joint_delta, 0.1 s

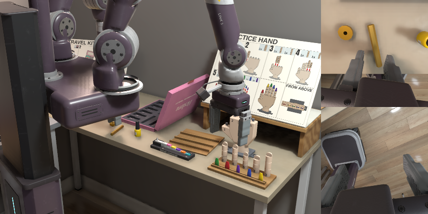R joints 41 14 35 113 0 18 -41, 283 -384 1012, 0 0 -100, 0 -100 0, 94. L joints 16 21 84 77 -15 -8 4, 299 250 832, 10 -1 -100, 9 -100 2, 36. Torso joints 829. Base. Camera -478 -1083 1494, 56 74 -37, 80 -61 -1

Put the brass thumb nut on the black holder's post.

R500500500500499500501500 L552575402469550592528500 B500500500
